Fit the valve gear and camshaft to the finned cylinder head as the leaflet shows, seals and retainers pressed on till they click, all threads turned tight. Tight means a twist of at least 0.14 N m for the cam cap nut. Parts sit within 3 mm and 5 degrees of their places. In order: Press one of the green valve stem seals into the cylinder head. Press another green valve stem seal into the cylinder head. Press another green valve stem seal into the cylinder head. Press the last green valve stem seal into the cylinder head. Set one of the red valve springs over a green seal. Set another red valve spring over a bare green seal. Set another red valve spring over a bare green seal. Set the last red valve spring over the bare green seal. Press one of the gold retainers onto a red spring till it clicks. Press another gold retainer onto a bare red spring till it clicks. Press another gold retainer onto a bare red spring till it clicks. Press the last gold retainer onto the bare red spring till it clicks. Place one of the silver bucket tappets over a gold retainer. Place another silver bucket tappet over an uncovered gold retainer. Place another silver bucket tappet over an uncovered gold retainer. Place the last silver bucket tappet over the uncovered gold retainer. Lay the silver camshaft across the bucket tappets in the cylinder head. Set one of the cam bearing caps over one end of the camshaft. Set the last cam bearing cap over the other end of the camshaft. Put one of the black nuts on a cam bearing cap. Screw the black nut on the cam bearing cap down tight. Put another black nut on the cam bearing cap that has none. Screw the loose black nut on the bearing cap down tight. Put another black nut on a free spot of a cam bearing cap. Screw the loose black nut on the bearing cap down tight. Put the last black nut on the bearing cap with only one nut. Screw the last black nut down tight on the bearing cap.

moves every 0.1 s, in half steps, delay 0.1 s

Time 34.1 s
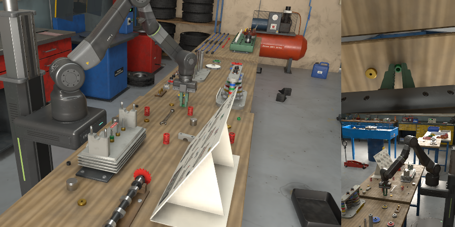C523 R525643609500600500596500472013e465515592

R483438474
R471434449
R458442427
R449456413
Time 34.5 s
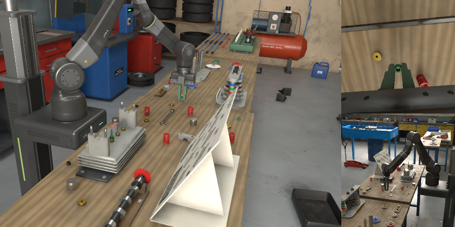C523 R520630599500600500596500472013e457505583

R447462405
R447462403
R445462404
R445462406
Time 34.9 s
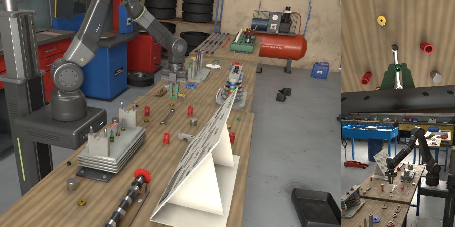C523 R509622579500600500596500472013e446496571

R445462406
R447464403
R447464403
R447462405
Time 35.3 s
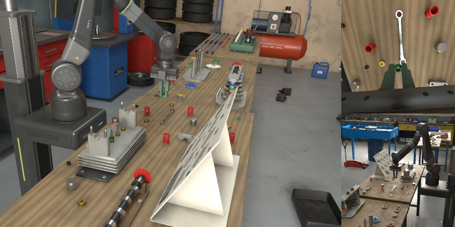C523 R499616562500600500596500472013e436491563

R447462405
R447464405
R447464403
R447464403498500500500
